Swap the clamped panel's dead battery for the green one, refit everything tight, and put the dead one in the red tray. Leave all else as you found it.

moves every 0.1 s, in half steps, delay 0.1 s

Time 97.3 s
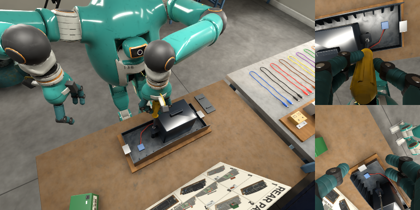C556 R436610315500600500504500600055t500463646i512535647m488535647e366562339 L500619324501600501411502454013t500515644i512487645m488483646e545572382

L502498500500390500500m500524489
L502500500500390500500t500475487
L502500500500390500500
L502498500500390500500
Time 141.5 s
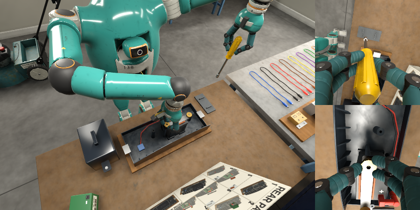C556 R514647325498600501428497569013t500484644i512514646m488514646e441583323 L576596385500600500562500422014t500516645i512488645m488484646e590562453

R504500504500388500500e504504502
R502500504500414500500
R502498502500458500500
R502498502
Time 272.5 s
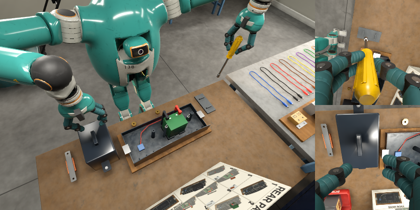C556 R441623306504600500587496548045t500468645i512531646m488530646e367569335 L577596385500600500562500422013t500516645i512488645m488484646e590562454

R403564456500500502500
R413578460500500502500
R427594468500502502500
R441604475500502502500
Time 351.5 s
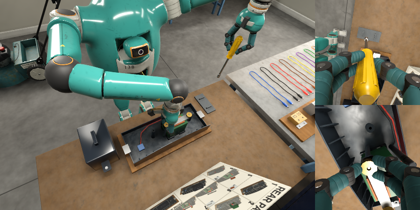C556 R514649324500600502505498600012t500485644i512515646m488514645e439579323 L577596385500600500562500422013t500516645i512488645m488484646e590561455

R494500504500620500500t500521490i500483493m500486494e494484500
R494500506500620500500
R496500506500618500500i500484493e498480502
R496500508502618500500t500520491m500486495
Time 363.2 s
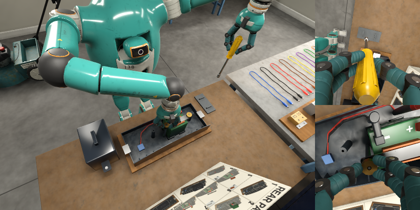C556 R513649325503600500600497505013t500485644i512516646m488515646e438574324 L577596385500600500562500422013t500516645i512488645m488484646e590562454

R502500506500610500500t500513494
R502500506500610500500t500513495e510482510
R504500506500610500500
R504500504500610498500i500489496e512480512
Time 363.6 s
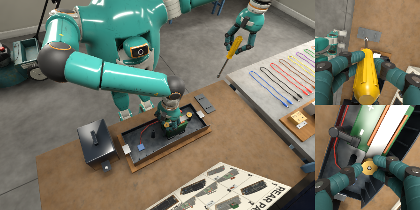C556 R513649325502600498571497430013t500485645i512516646m488515646e440570326 L577596385500600500562500422013t500516645i512488645m488484646e590561454

R504500504500612498500
R504500502500610500500
R504500502500610500500e516482512
R504500500500610500500
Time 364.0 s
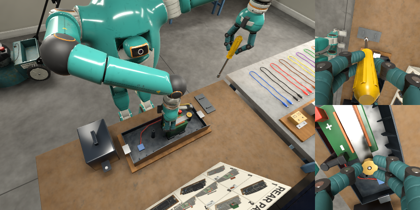C556 R514649326500600497495497400013t500485645i512516646m488515646e443566328 L577596385500600500562500422013t500516645i512488645m488484646e590562454

R504500500500610500500t500512495i500490496
R504500498500592500500e512484514
R502500498498552500500
Rt500508497i500493498m500493498
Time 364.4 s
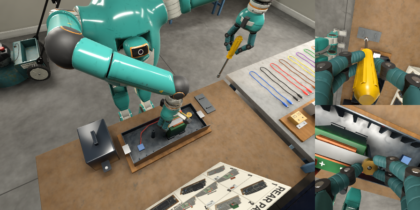C556 R514649326498600498430497428013t500485645i512516646m488515646e446563331 L577596385500600500562500422013t500516645i512488645m488484646e590561454

Rt500509496
Rt500511496i500491497m500491497
R500500500500518498500t500512495i500490496m500490496
R502500498500560498500
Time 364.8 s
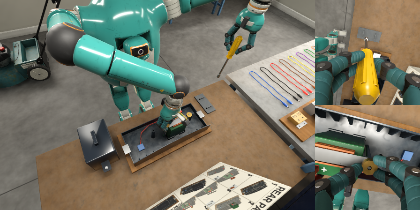C556 R514649326498600498428497431014t500485645i512516646m488515646e446563331 L577596385500600500562500422013t500516645i512488645m488484646e590562454

R502500498500578500500t500510496i500491497m500491497
R502500498500548500500t500508497i500494498m500494498
Ri500493498m500493498
Rt500510496m500491497
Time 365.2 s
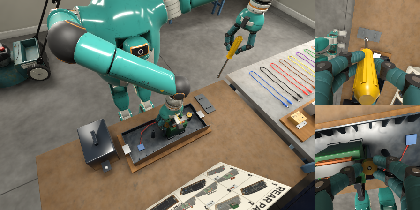C556 R514649325498600499406497465014t500485645i512516646m488516646e447562332 L577596385500600500562500422013t500516645i512488645m488484646e590562454

Rt500511495i500491497m500490496
R500500500t500507497i500495498m500494498
Rt500501500i500499500m500499500
Rt500499500i500501500m500501500
Rt500497500i500503500m500503500
Rt500496500i500504500m500504500
Rt500495500i500505500m500505500
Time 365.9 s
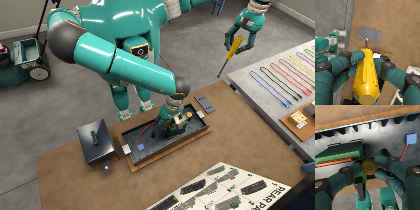C556 R514649325498600499406497465019t500482645i512519646m488519646e447562332 L577596385500600500562500422013t500516645i512488645m488484646e590562454

Rt500495500i500505500
Ri500503500
Ri500501500
hold
R500500500500484500500t500499501
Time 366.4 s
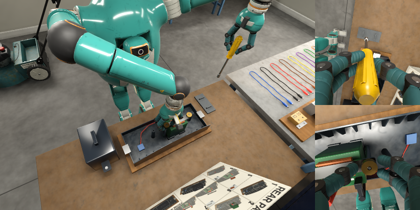C556 R514649325498600499406497465028t500477645i512523647m488522647e447562332 L577596385500600500562500422013t500516645i512488645m488484646e590562454

R500500502500444500500e496504496
R498500502500412500500
R498500502500398500500
R498500502500396502500e488514488
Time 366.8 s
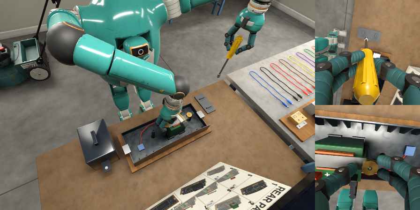C556 R514649326499600498433497426029t500476646i512523647m488522647e445564330 L577596385500600500562500422013t500516645i512488645m488484646e590562454

R498500502500396502500
R498500502500396500500
R494500500500396500500e486514490
R494502502500412500500t500505500i500495500m500495500
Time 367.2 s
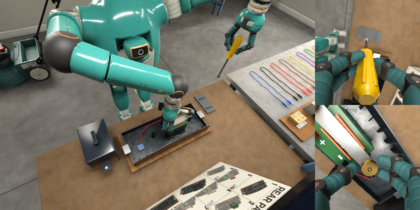C556 R514649326500600497505497400027t500478645i512523647m488522647e442567327 L577596385500600500562500422013t500516645i512488645m488484646e590562454

R498500502500452500500t500505500
R500502500t500506500i500495500m500495500
Ri500495500m500499500
Rt500505498i500496499m500496499
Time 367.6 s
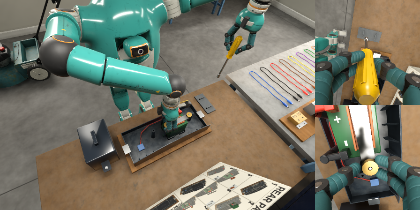C556 R513649326501600497535497407018t500483646i512518647m488518647e441568327 L577596385500600500562500422013t500516645i512488645m488484646e590561454

Rt500512495i500492497m500490497
R500500502500518500500t500513494i500492496m500490496
R502500502500560500500t500512495i500490496m500489496
R502498500500578500500i500491497e512484510
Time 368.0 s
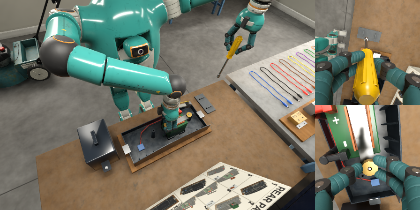C556 R514649326501600497524497403014t500485644i512516646m488517646e442568327 L577596385500600500562500422013t500516645i512488645m488484646e590561454

R502498500500550500500t500513495i500490497m500487496
Rt500516493i500488496m500485495
Rt500517492i500487495m500484494
Rt500516493i500488495m500485494
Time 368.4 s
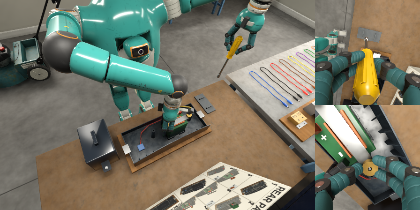C556 R514649326500600497494497400013t500486645i512515646m488517646e443566328 L577596385500600500562500422013t500516645i512488645m488484646e590561454

R500498500500518500500t500514494i500490496m500487495
R500498500500560500500t500513494
R502498500500578500500t500513495i500491497
R500498500500550500500m500488496
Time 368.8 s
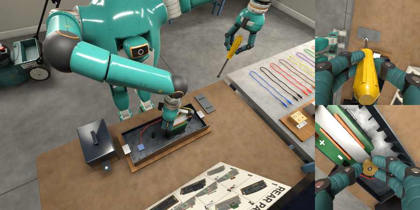C556 R514649326499600497467497406013t500485645i512515646m488517646e444566329 L577596385500600500562500422013t500516645i512488645m488484646e590561454

hold
R498500500500504500500t500513495i500492497m500487495
Rt500512495i500493497
Rt500511496i500494498m500488496
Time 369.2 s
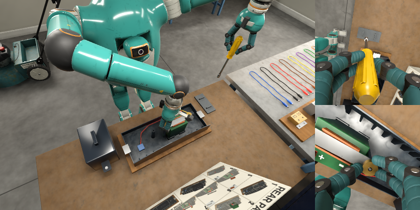C556 R515649326499600497454497411014t500485645i512515646m488518647e445565329 L577596385500600500562500422013t500516645i512488645m488484646e590561454

Rt500516493i500490496m500484494
Rt500525486i500483492m500476489
R498500500500514500500t500527485i500481491m500475488e502490504
R498500500500550500500t500527485m500474488
R498498500500566500500t500528484i500481491m500473487
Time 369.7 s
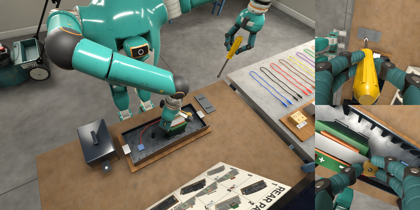C556 R515649325499600498440498420011t500486644i512511645m488518647e445564330 L577597385500600500562500422013t500516645i512488645m488484646e590562454

R496498504500542500500i500484493m500471487
R494498506t500527485i500488495
Rt500526485i500491496m500470486
Rt500525486i500492496
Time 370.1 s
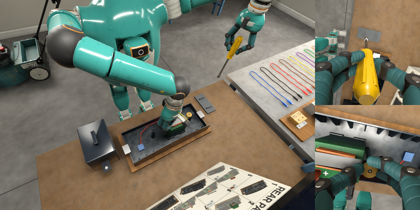C556 R515649325499600497426498432010t500486645i512508644m488520647e446564330 L577596385500600500562500422013t500516645i512488645m488484646e590562454

Rt500516493i500495498m500481493
Rt500503499i500499499m500497499
Rt500499500i500501500m500501500
Rt500498500i500502500m500502500
Rt500497500i500503500m500503500
Rt500494500i500509500m500505500
Rt500491500i500515501m500506499
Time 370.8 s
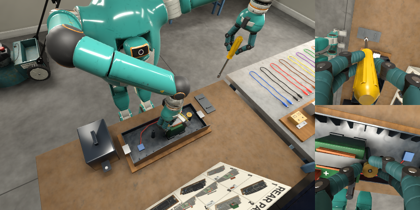C556 R515649325499600498426498433017t500482645i512510644m488523647e446563330 L577596385500600500562500422013t500516645i512488645m488484646e590562454

Ri500518502m500503500
Ri500518502m500500499
Rt500498501i500507502m500499500
R500502498500498502500t500499501i500500501
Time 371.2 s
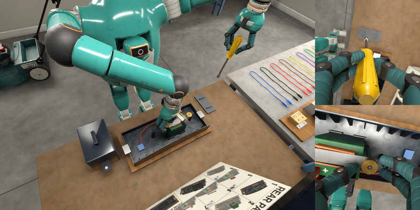C556 R514649326499600498426498433035t500475645i512528646m488526647e445563330 L577596386500600500562500422013t500516645i512488645m488484646e590562454

R500502500500492502500i500496500m500499500
R500496502500490500500
R500484500t500499500
R500472500
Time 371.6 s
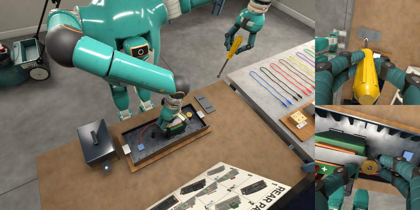C556 R514648326498600498430497429034t500474646i512526646m488525647e445563330 L577596385500600500562500422013t500516645i512488645m488484646e590562454

R500470500
R488470498500484500500t500502500m500499500
R458470491500450500500t500506498i500497499m500496499e452478489
R430474487502420500500t500502500i500499500m500499500e424480482
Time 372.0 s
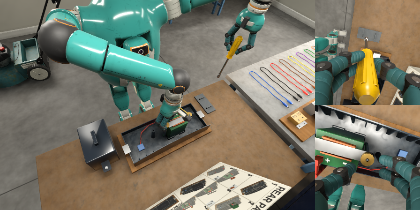C556 R510641325499600497443497418032t500476645i512525646m488524647e440559330 L577596385500600500562500422013t500516645i512488645m488484646e590562454

R418482486502408500500t500499500
R416488486502406500500
R414494486502406502500
R416492486500406502500e412504488
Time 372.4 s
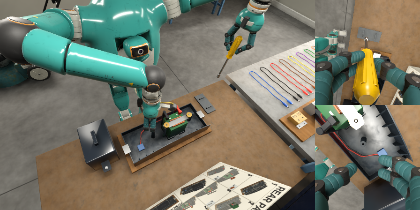C556 R494638322501600498500498400031t500475645i512525646m488524647e425559326 L577596385500600500562500422013t500516645i512488645m488484646e590561454

R416492484500406502500e412504496
R416496484502406502500e414510500
R416494484502406502500e412512504
R414500486502406502500e416514508 Lm500521490
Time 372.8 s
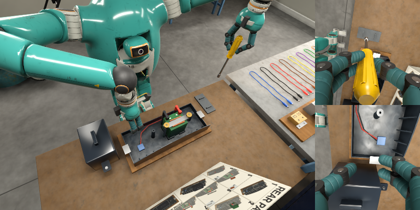C556 R473637318501600499572498431032t500475645i512525646m488524647e400561325 L577596386500600500562500422013t500516645i512488645m488484646e590561455

R414498484500404502500e416512514
R418494484500404502500e418510520
R416500484500406502500e424514524
R416498484500406502500e427514528
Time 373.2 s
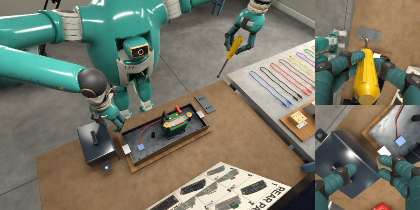C556 R454636314501600499600499495032t500475645i512525646m488524647e381564329 L577596385500600500562500422013t500516645i512488645m488484645e590562454

R418498484500408502500e431510531
R432502487500424502500
R464498493500458502500
R490498498
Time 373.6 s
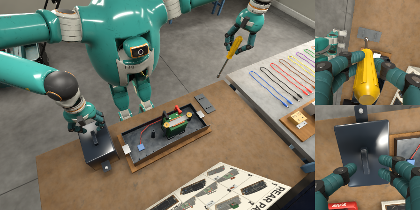C556 R440636312501600500589500546032t500475645i512525646m488524647e370566334 L577596385500600500562500422013t500516645i512488645m488484645e590562454

hold
hold
R506534488
R510564480
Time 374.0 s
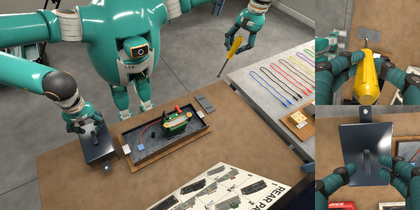C556 R441639311500600500588500547032t500475645i512525646m488524647e371567333 L577596386500600500562500422013t500516645i512488645m488484645e590562454

R508560486
R504538494t500504500i500496500m500496500
R500518500m500495500
Rt500505500i500496500m500495500
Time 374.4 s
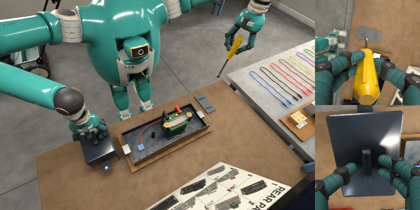C556 R442648309500600500589500546027t500477645i512522646m488521647e373570331 L577596385500600500562500422013t500516645i512488645m488484645e590562454

Rt500505500i500496500m500495500
Rt500504500i500496500m500495500
Rt500504500i500496500m500495500
Rt500504500i500496500m500495500
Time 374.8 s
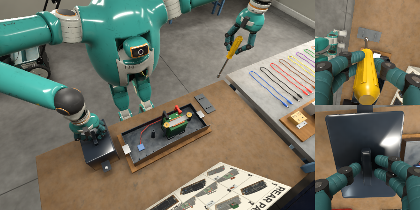C556 R442648309500600500589500546017t500482645i512518646m488516647e373570331 L577596385500600500562500422013t500516645i512488645m488484645e590562454

Rt500504500i500496500m500495500
Rt500504500i500496500m500495500
Rt500499500i500496500m500499500
Ri500496501
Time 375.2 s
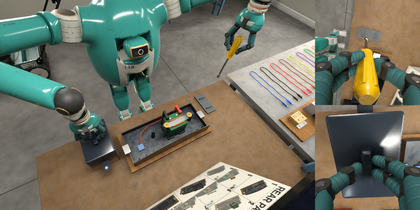C556 R442648309500600500589500547012t500484646i512513647m488513647e373570331 L577596385500600500562500422013t500516645i512488645m488484645e590562454

Ri500495500m500500499
Rt500509497i500495498m500493497
Rt500524489i500484492m500481492
Rt500536478i500475485m500472485
Rt500538474i500471483m500469483
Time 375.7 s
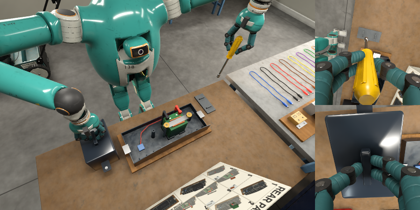C556 R442648309500600500589500546008t500486645i512511646m488511646e373570331 L577596385500600500562500422013t500516645i512488645m488484645e590562454

R500492500
R500486500t500536475
R500482500
R502476500500498500500m500469482
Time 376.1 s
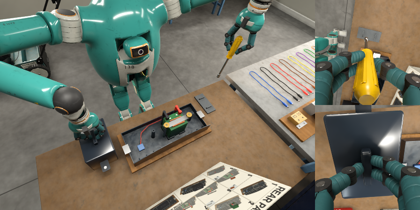C556 R442646309500600500589500547007t500487644i512511646m488511646e373569331 L577596385500600500562500422013t500516645i512488645m488484645e590562454

R508452502500484500500
R516428504500470500500e508474506
R530414509500462500500e520468502
R544410515500458500500e532468495
